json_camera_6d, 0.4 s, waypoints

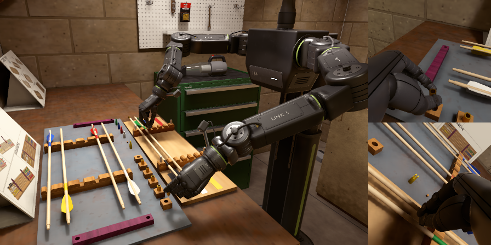R -133 10 1000, -1 93 37, -90 15 -41, 0, tips 12 35 105, 20 41 105, 6 43 106, -8 34 55, -18 33 49. L -36 157 638, -66 55 52, 42 -31 85, 0, tips 13 -31 104, 13 -50 105, 6 -37 58, -8 -34 51, -18 -34 46. Base. Camera 445, 1 -93 -36
{"right": {"position": [-0.133, 0.010, 1.000], "rotation": [0.435, 0.333, -0.837, -0.900, 0.153, -0.407], "gripper": 0.000, "thumb": [0.012, 0.035, 0.105], "index": [0.020, 0.041, 0.105], "middle": [0.006, 0.043, 0.106], "ring": [-0.008, 0.034, 0.055], "little": [-0.018, 0.033, 0.049]}, "left": {"position": [-0.036, 0.157, 0.638], "rotation": [-0.627, -0.778, 0.030, 0.422, -0.307, 0.853], "gripper": 0.000, "thumb": [0.013, -0.031, 0.104], "index": [0.013, -0.050, 0.105], "middle": [0.006, -0.037, 0.058], "ring": [-0.008, -0.034, 0.051], "little": [-0.018, -0.034, 0.046]}, "base": [0.000, 0.000, 0.000]}

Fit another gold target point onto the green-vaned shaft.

{"right": {"position": [-0.133, 0.022, 1.004], "rotation": [0.435, 0.332, -0.837, -0.900, 0.152, -0.408], "gripper": 0.000, "thumb": [0.013, 0.039, 0.104], "index": [0.020, 0.041, 0.105], "middle": [0.005, 0.041, 0.105], "ring": [-0.008, 0.034, 0.054], "little": [-0.018, 0.033, 0.049]}, "left": {"position": [-0.013, 0.131, 0.634], "rotation": [-0.702, -0.663, 0.259, 0.498, -0.197, 0.845], "gripper": 0.000, "thumb": [0.013, -0.034, 0.103], "index": [0.013, -0.046, 0.105], "middle": [0.006, -0.037, 0.058], "ring": [-0.008, -0.035, 0.051], "little": [-0.018, -0.033, 0.047]}, "base": [0.000, 0.000, 0.000]}
